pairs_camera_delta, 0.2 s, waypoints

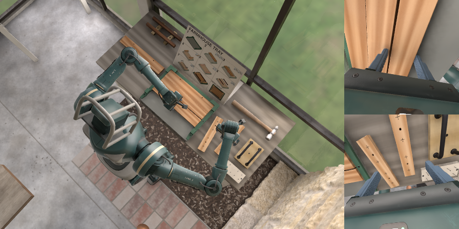R 297 122 1635, 6 29 95, 73 64 -24, 110. L 24 -64 1794, 19 13 97, -66 75 3, 64. Base. Camera 1744, -6 -28 -96

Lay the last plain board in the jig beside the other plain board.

R: position x=+0 y=+0 z=+0 | L: position x=+4 y=-4 z=+1 rotation rx=+0.0 ry=+0.1 rz=+0.0 grip=-1 | base forward=+0 left=+0 turn_left=+0.0
